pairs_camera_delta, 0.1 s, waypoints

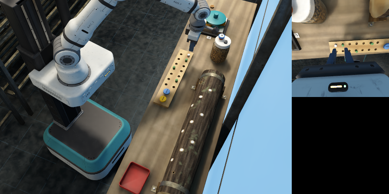R 227 -247 1426, -2 56 83, -37 77 -53, 26. Base. Camera 1161, 0 -56 -83

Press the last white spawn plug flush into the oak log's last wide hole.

position x=-5 y=+1 z=+49 rotation rx=+0.3 ry=-0.2 rz=+0.2 | base forward=+0 left=+0 turn_left=+0.0
